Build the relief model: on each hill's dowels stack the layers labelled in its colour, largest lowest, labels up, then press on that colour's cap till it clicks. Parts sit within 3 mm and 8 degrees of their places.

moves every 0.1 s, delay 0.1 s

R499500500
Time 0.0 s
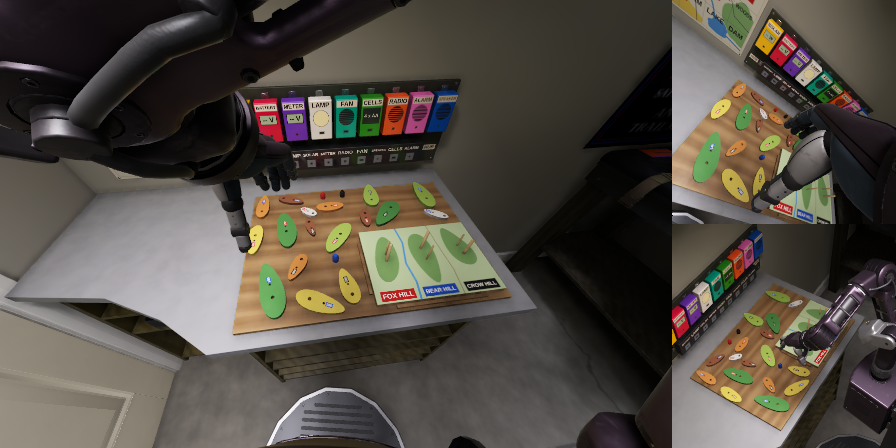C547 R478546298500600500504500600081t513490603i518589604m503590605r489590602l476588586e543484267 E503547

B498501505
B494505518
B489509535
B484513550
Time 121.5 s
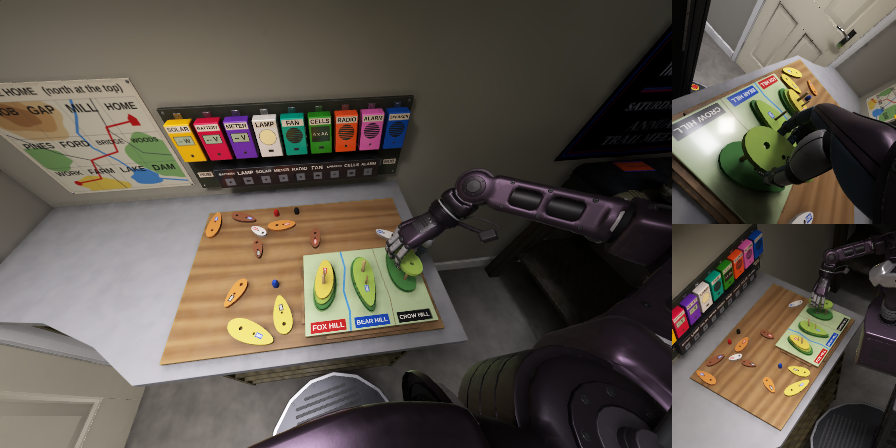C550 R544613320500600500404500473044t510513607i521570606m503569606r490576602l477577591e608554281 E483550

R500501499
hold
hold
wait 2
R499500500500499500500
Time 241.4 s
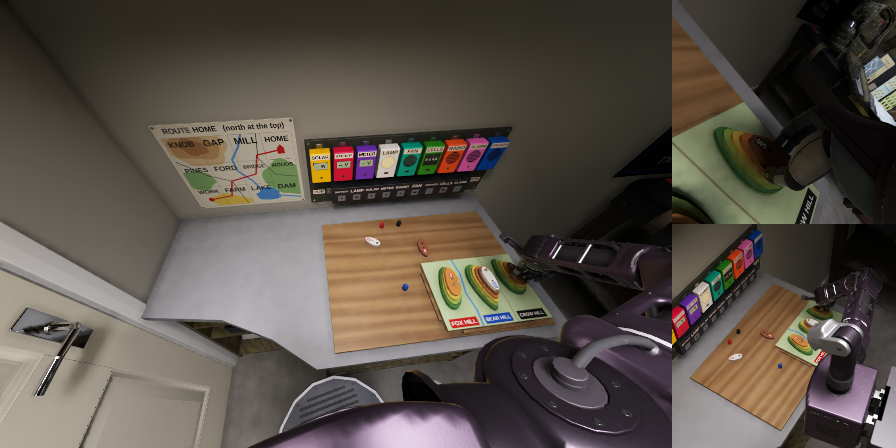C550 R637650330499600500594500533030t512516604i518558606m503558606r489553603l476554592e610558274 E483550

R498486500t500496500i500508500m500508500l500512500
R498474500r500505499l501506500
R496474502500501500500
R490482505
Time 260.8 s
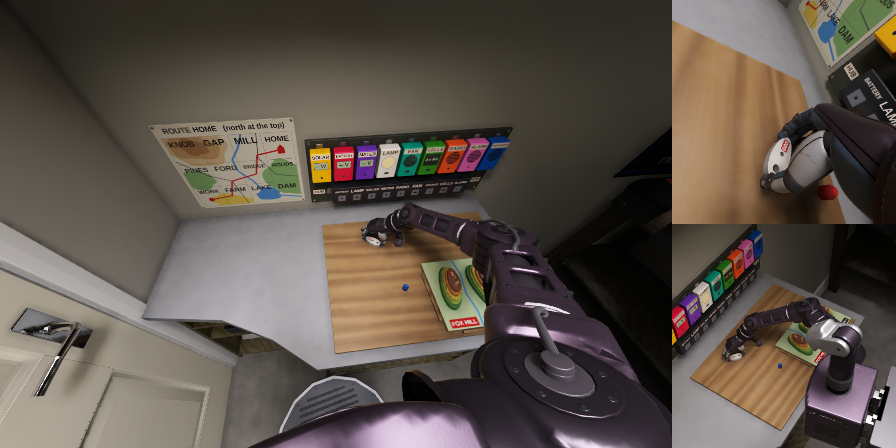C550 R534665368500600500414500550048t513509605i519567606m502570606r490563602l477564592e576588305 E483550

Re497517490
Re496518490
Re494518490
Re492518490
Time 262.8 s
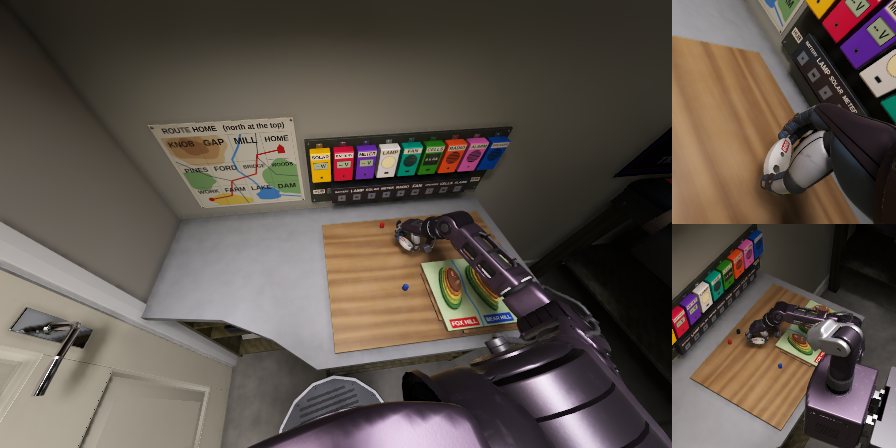C550 R559649354500600500446500584048t512508604i518567605m503570605r490563602l477564592e594600273 E483550

R532484470500520500500e516492461
R532485468500521500500
R531486466499521500500
R529488465499521500500
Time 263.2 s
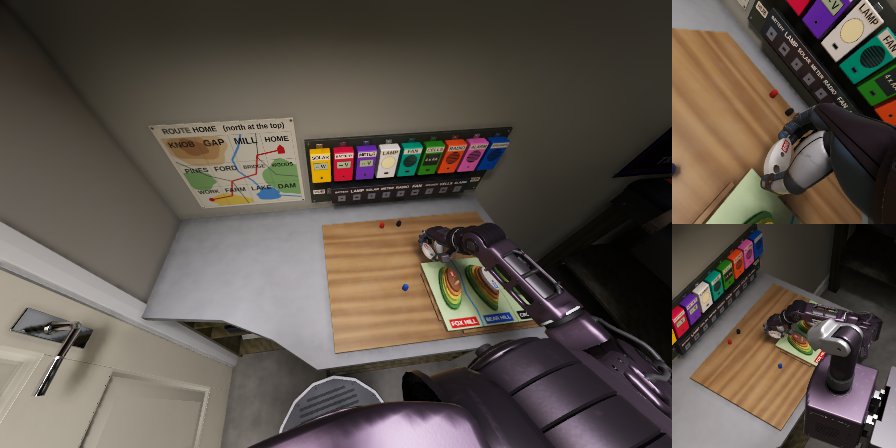C550 R572642342500600501472499596048t512508604i518567605m503570605r490563602l477564592e601597257 E483550

R528492465499520500500
R525498467499519499500
R517503476499513499500
R508506487499507500500
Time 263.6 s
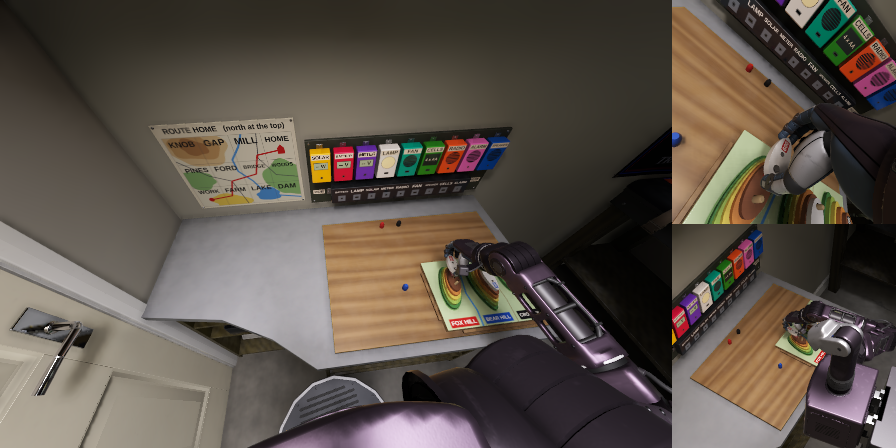C550 R584639329500600501500499600048t512508604i518567605m503570605r490563602l477564592e601597241 E483550

R502506496
R500506499
R499504499
hold
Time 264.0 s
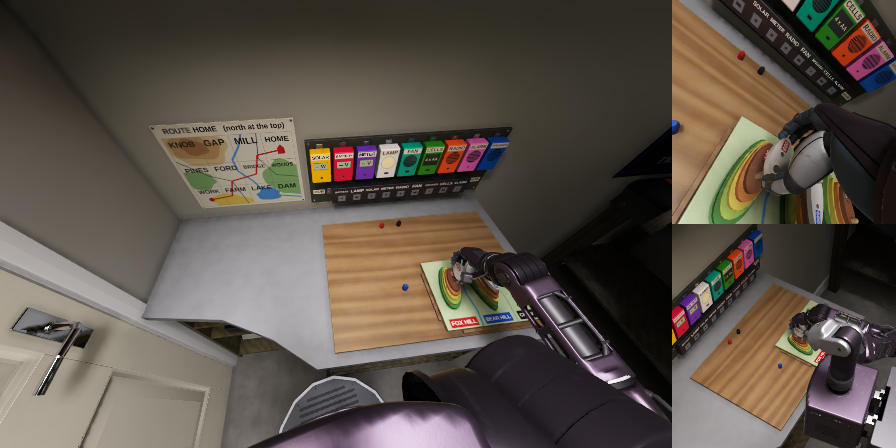C550 R586640326500600500506500600048t512508604i518567605m503570605r490563602l477564592e599599237 E483550

hold
hold
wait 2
R499500501
R498500502
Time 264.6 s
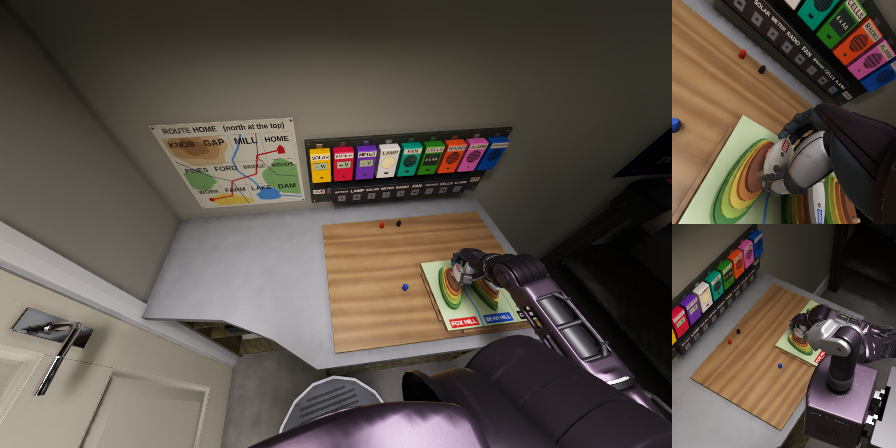C550 R586641325500600500506500600048t512508604i518567605m503570605r490563602l477564592e599599236 E483550

hold
hold
Rt502518498i498491499
hold
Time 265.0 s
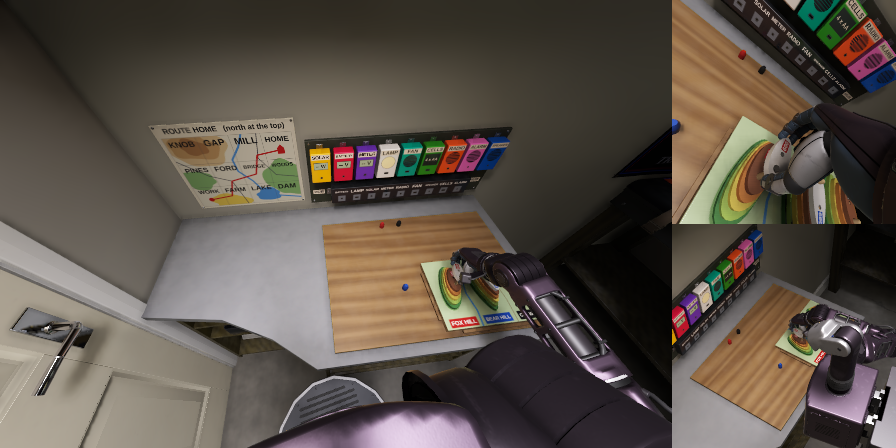C550 R586641326500600500506500600048t512508604i518567605m503570605r490563602l477564592e599599237 E483550

R499500500
R499502499500501499500
R499504499
R499505499
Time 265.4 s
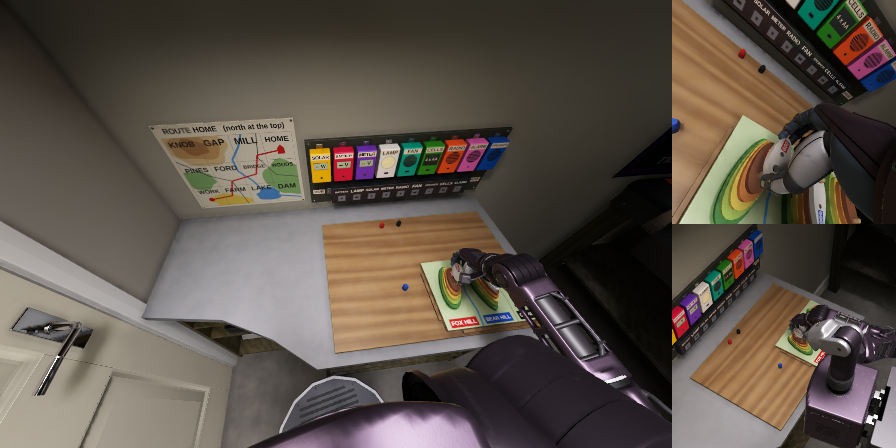C550 R586642325500600500507500600048t513508604i518567605m503570605r490563602l477564592e599599237 E483550

R499507500
R499509500
R499510500
R499510500
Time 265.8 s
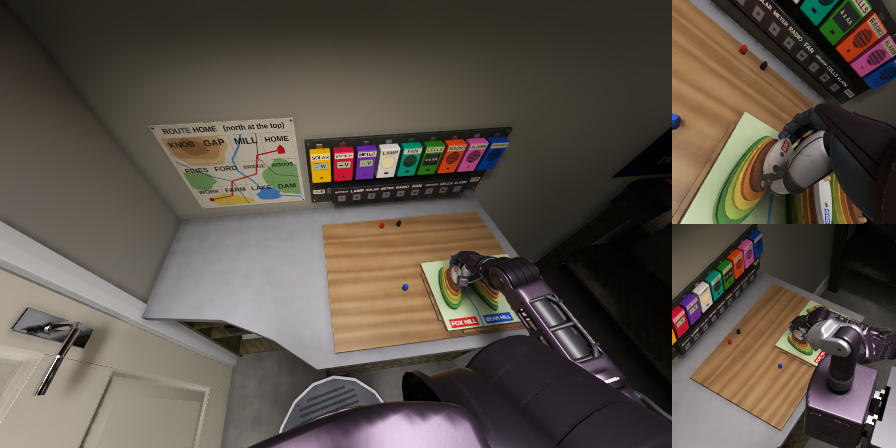C550 R586645325500600500507500600048t513508604i518567605m503570605r490563602l477564592e598600236 E483550

R499509500
R499506501t500518498
hold
hold
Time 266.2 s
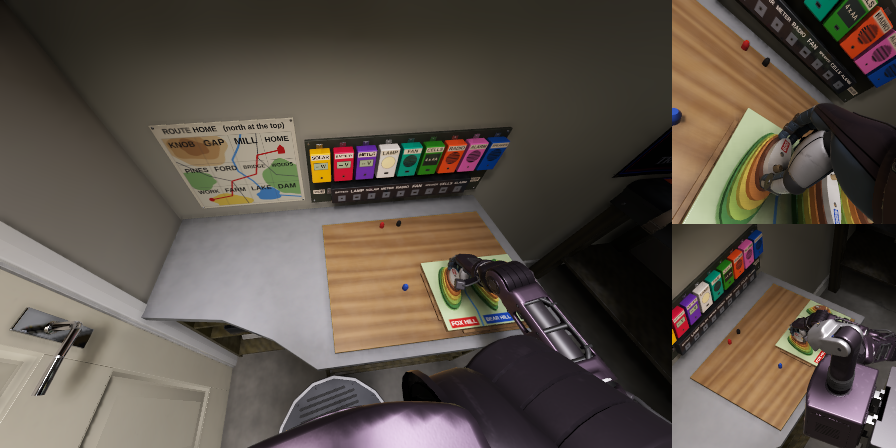C550 R586648325500600500507500600048t513508604i518567605m503570605r490563602l477564592e597602236 E483550

hold
R499500500t500509499i499496499m501496499
R499501500t501500500i500499500m500499500
Rt500498500i500502500m500502500r500502500l500502500
Rt500496500i500504500m500504500r500505500l500505500
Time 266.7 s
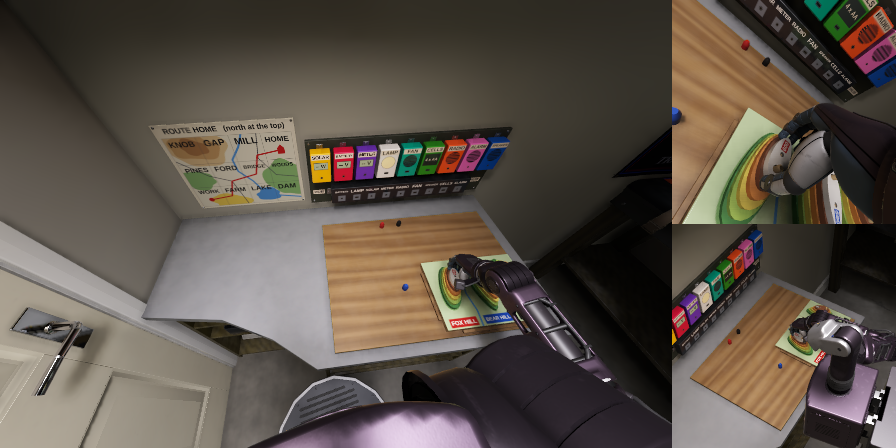C550 R586648325500600500507500600050t513506604i518567605m502570605r490563602l477564592e597602236 E483550

Rt500492500i500511500m500510500r500515500l500512499
R499498500i499512500m501510500r500514500l500511499
R498487501t500497500i500507500m501504500
R498475501i500501500l500504499
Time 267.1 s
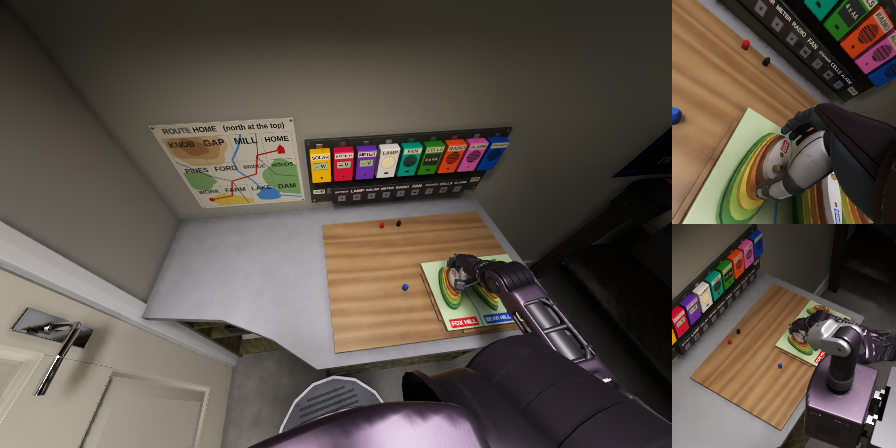C550 R586648325500600500507500600068t513499604i518579605m503580605r490577602l477577591e597602236 E483550

R497475503
R496483507t500501500m500499500
R490491519
R484496531
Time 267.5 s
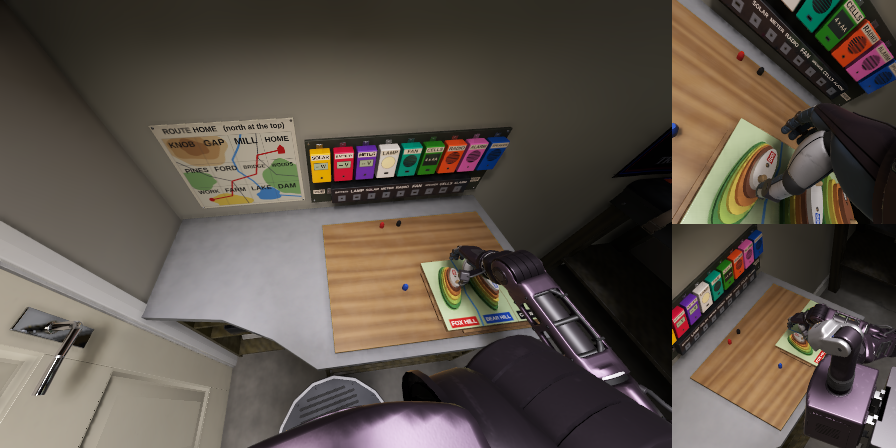C550 R585640327500600500507500600067t513500604i518579605m503579605r490578602l477578590e599599238 E483550

R478500541
R475502545
R473503547
R472503547
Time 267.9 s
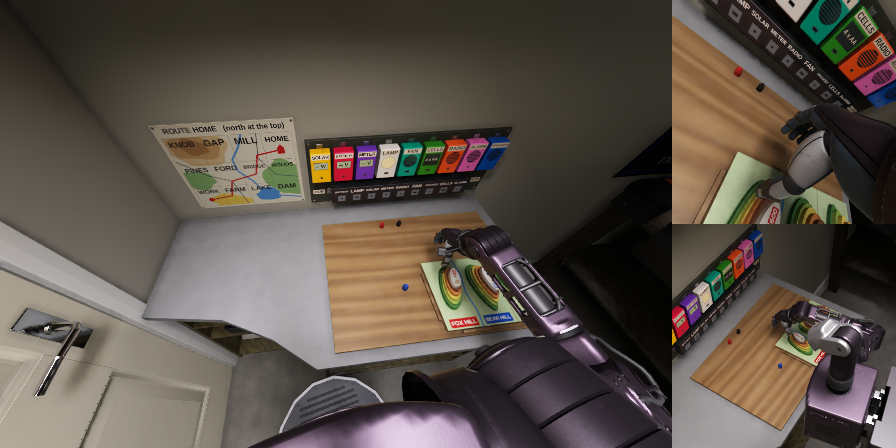C550 R577640343501600499507501600066t513500604i518579605m503579605r490578602l477578590e598602254 E483550

R471504546
R470504546
R468505545
R467505544501499501500
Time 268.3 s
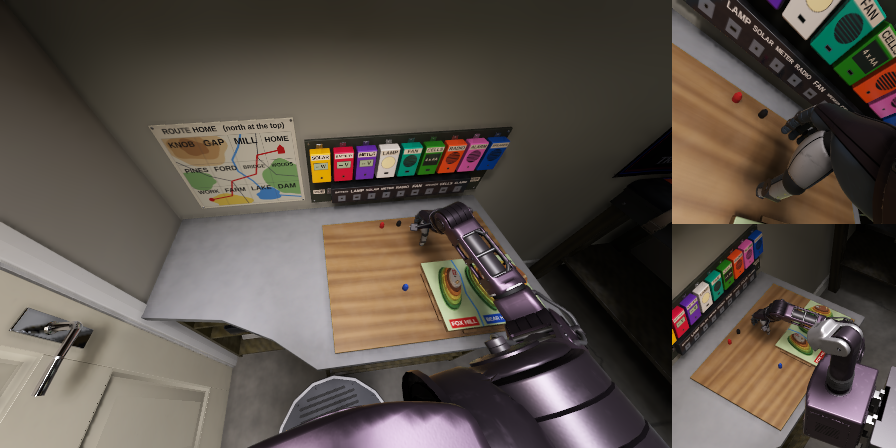C550 R566642362501600499507501600066t513500604i518579605m503579605r490578602l477578590e589605273 E483550

R466505543
R466505542
R469504536
R474503528
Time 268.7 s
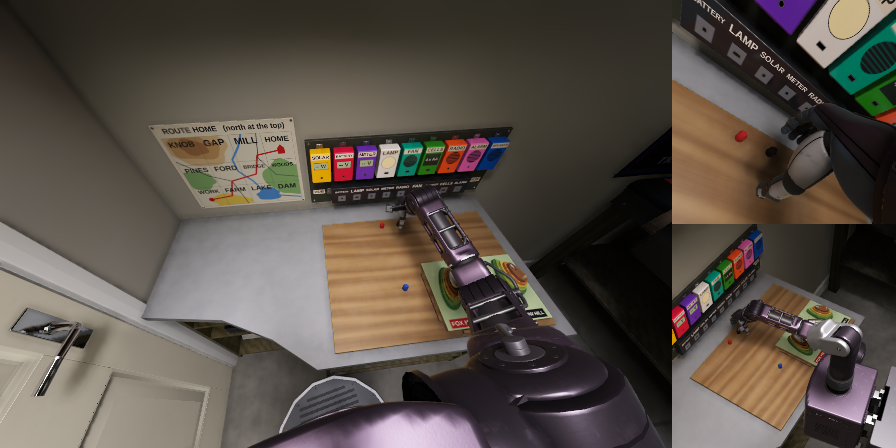C550 R553644379500600499506501600066t513500604i518579605m503579605r490578602l477578590e574606290 E483550

R481502519
R487501512
R493501505
hold
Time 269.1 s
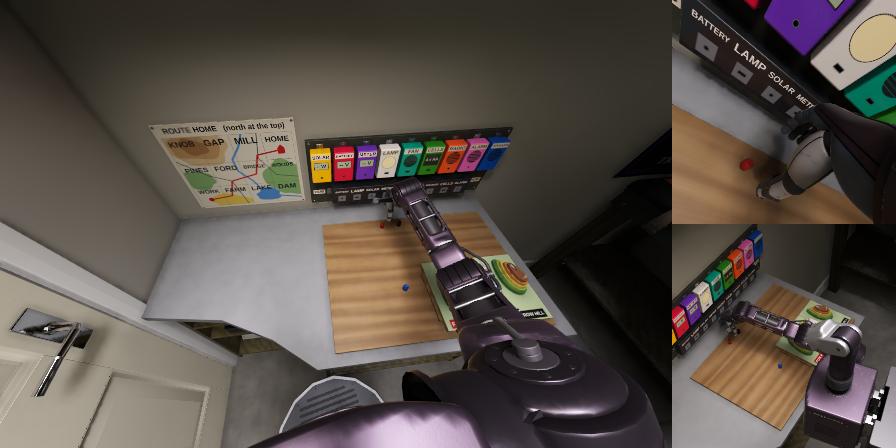C550 R546644387500600500506500600066t513500604i518579605m503579605r490578602l477578590e564605298 E483550

hold
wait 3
R500499498
hold
R500499498
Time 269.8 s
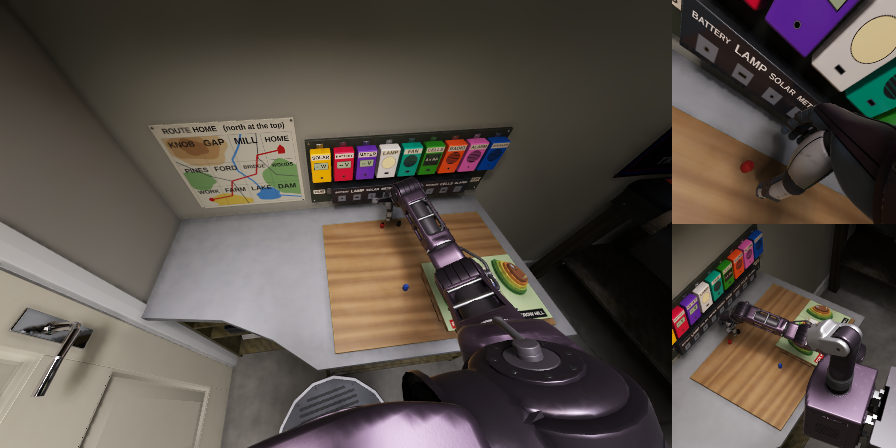C550 R546645387500600500506500600066t513500604i518579605m503579605r490578602l477578590e564605298 E483550

hold
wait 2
R499504499t500513500i500488500m500488500r500488500l500488501
R498508499
R498510499t500512500i500489500m500488500r500488500l500488500
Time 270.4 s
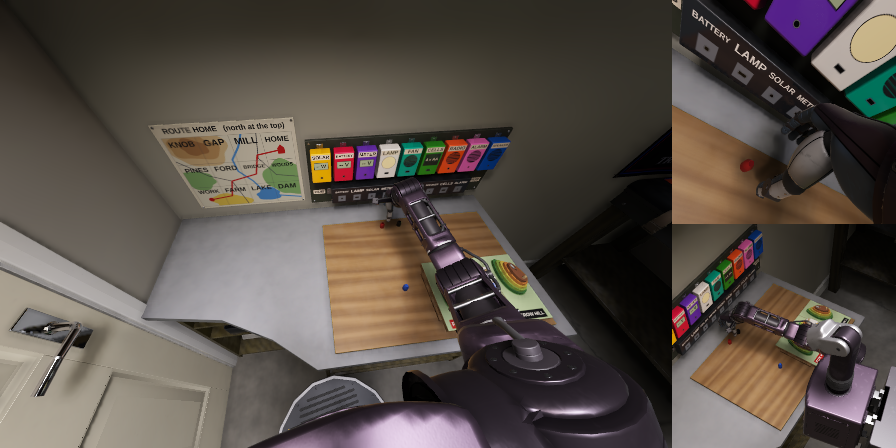C550 R546645386500600500506500600060t513503605i518575605m503576605r490576602l477575591e564605298 E483550

R498510499i500496500m500496500l500497500
R498510499t500504500i500498500r500495500l500497500
R498510499i500495500m500495500r500496500l500497500
R498510499t500504500i500495500
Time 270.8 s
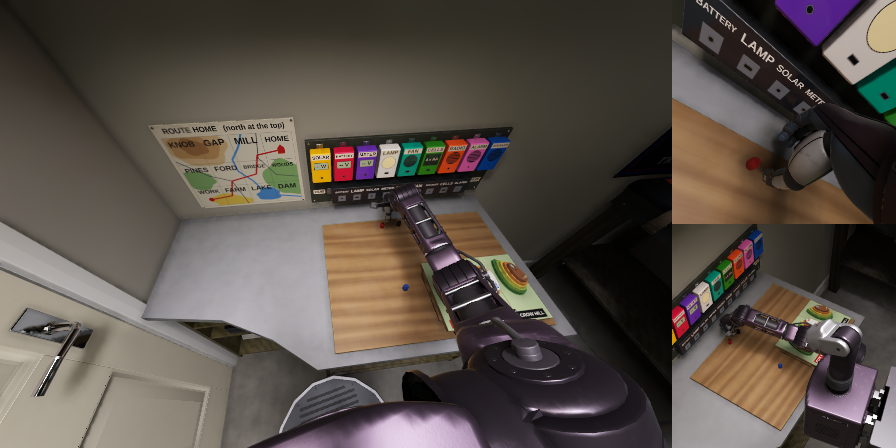C550 R546650386500600500506500600038t513515605i518565605m503565605r490563602l477565592e563606298 E483550

R497510499i500498500m500499500l500499500
R497510499t500510498i500495499m500498499
R498510499t500502500i500498500m500498500
R498510499500499499500t500506499i500495499m500496499
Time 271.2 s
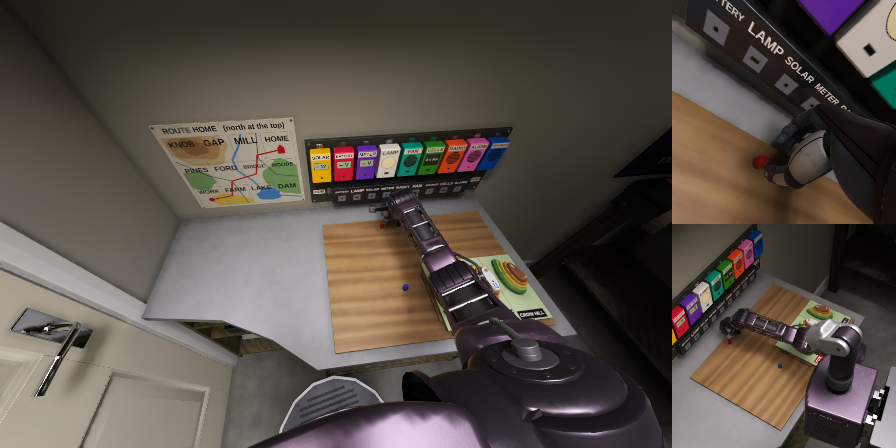C550 R545654386500600500506500600029t513520604i518560605m503562605r490561602l477562592e561607298 E483550

R498510499t500496501i500501500m500499500
R498510499500500500500m500501500
R499510499
R499510499
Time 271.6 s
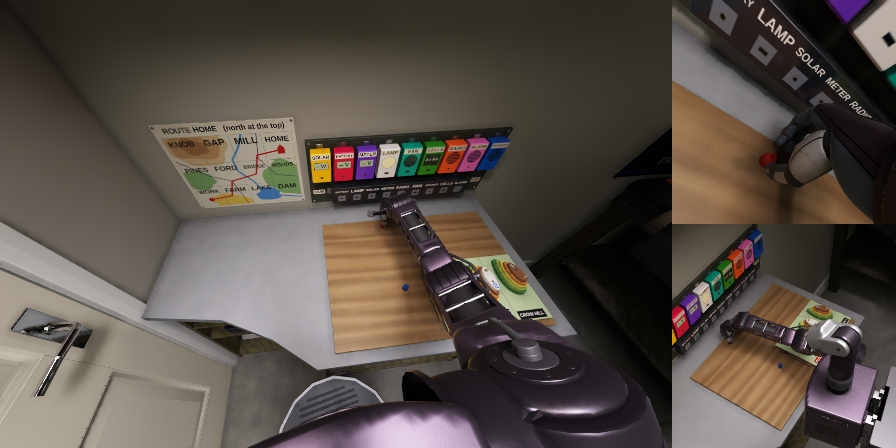C550 R545658386500600500505500600026t513520604i518559605m503559605r490561602l477562592e559607298 E483550

R499509499
R499507499
R500505499
R500504499
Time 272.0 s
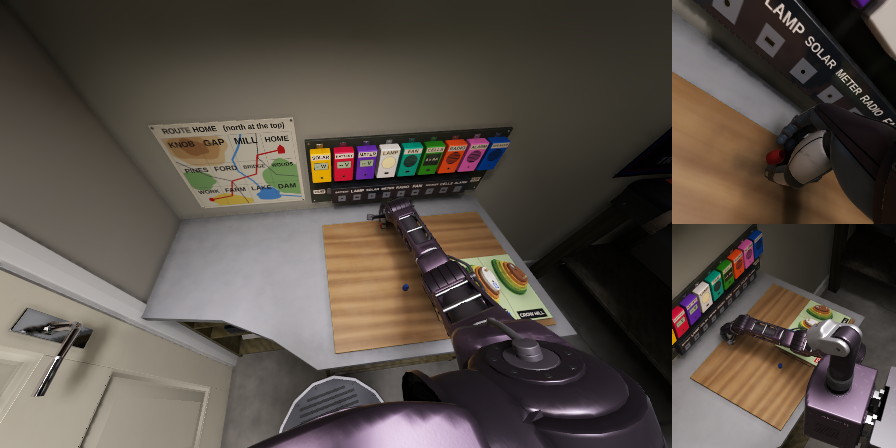C550 R544662386500600500506500600029t513519605i518559605m503560605r490561602l477562592e558608298 E483550

R499503499
hold
hold
hold
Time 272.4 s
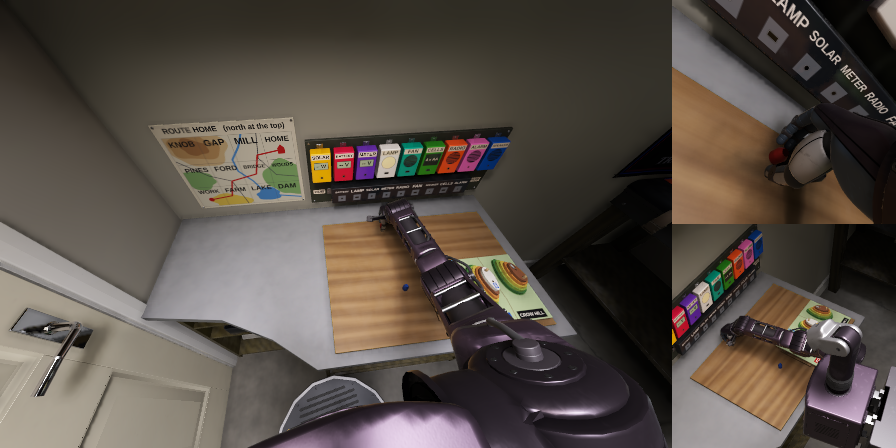C550 R545664386500600500506500600029t513519605i518559605m503560605r490561602l477562592e557608298 E483550

R500500499t500506500i500496500m500496500r500495500l500495500
R500501499
Rt500506500i500496500m500495500r500495500l500495500
Rt500505500i500496500m500495500r500495500l500495500
Rt500505500i500496500m500495500r500495500l500495500
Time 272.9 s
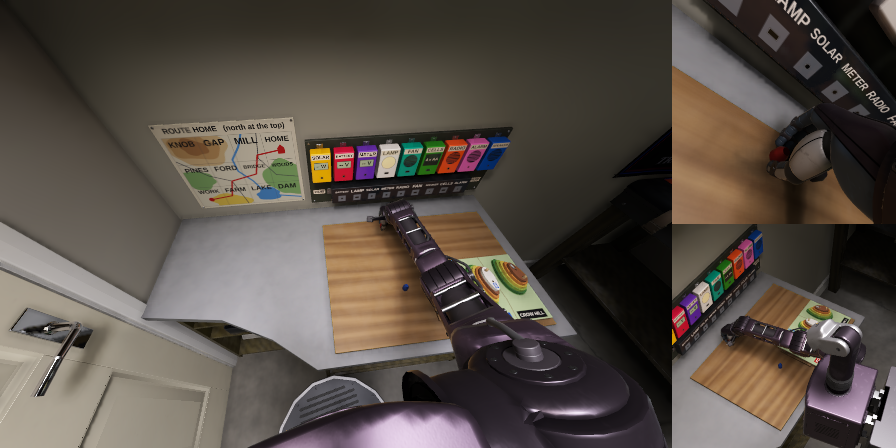C550 R545664386500600500506500600018t513525605i518555605m503555605r490555602l477557592e557608298 E483550

Rt500505500i500496500m500495500r500495500l500495500
R499499499i500496500m500495500r500495500l500495500
Rt500503499i500499500m500500499r500496500
Rt500509497i500497499m500499499
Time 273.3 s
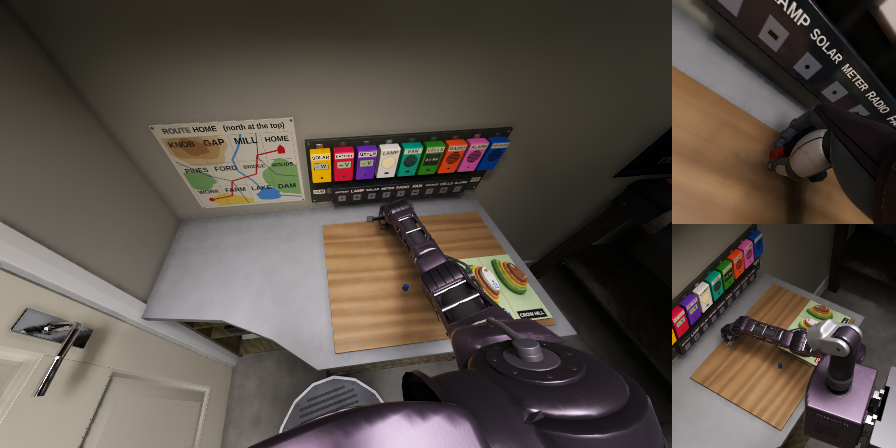C550 R545664386500600500506500600012t513527605i518552606m503551606r490549602l476550592e557608298 E483550

Rt501515495i499495498m500498499
Rt501515494i499493497m500496498
Rt501514495i499491497m500494498r500499500l501499500
Rt501512496
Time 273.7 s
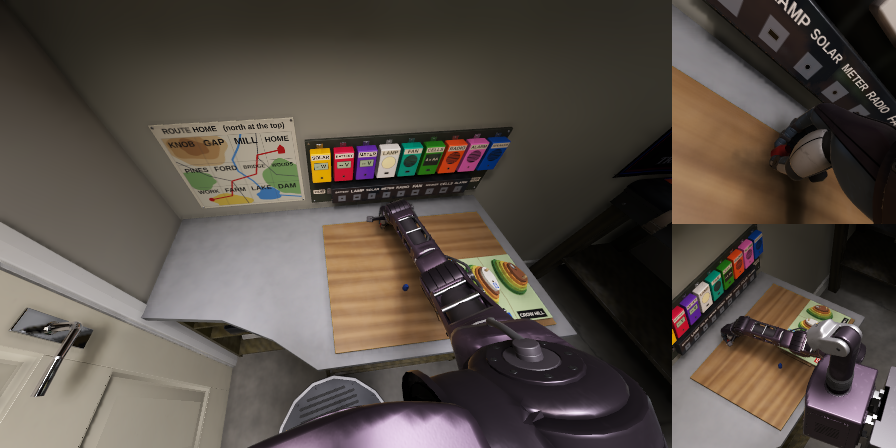C550 R545664386500600500506500600009t513531604i517553605m503552605r490547602l476549592e557608298 E483550

Rm501494498
hold
R500494498
R501484497
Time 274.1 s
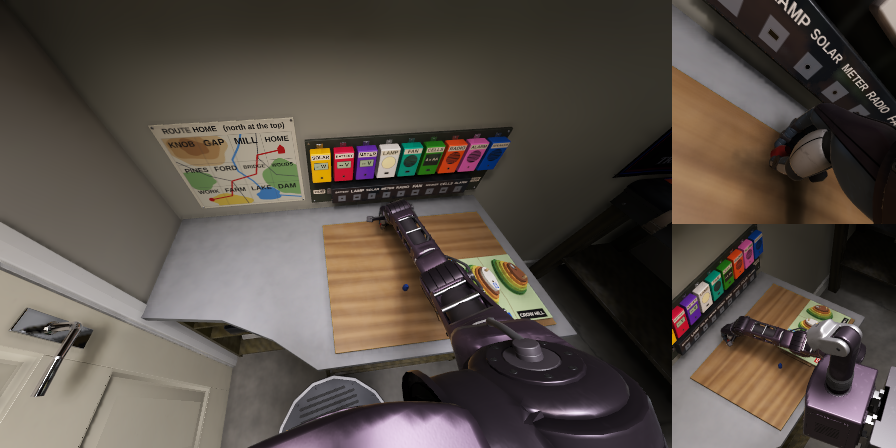C550 R545664386500600500506500600009t513530604i517552605m503551605r490546602l477548592e557608298 E483550

R507477491
R517474482
R526477471
R533479463
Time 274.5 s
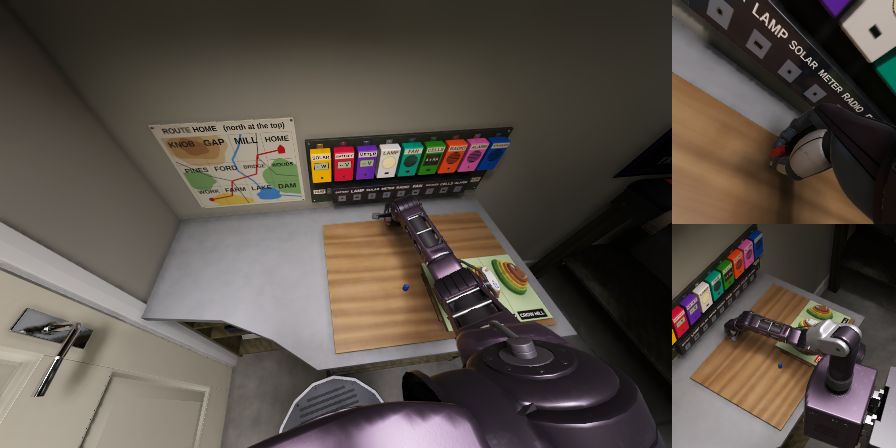C550 R549656382500600500506500600009t513530604i517552605m503551605r490546602l477548592e564609294 E483550

R535482456
R534483454
R532484452
R531484452
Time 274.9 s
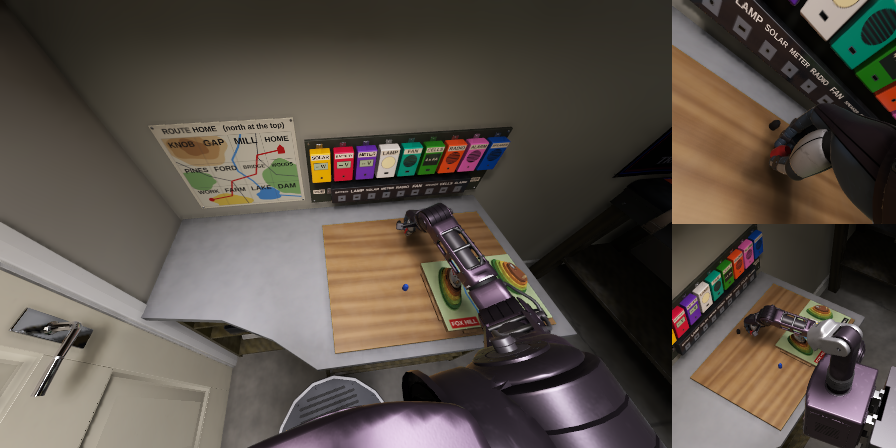C550 R563648365500600500506500600009t513530604i517552605m503551605r490546602l477548592e581609280 E483550

R529485451
R528485450
R526485449
R525486447
